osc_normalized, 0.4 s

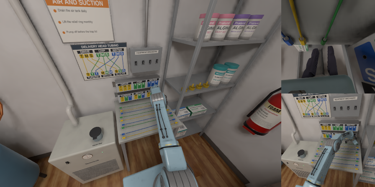R 778 -297 45, 24 -47 -85, 89 45 0, 23. Camera 24 160 736, 77 -23 -59, -29 -96 0

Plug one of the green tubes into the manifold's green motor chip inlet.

[0.033, -0.038, -0.048, 0.001, -0.001, -0.057, 0.14]
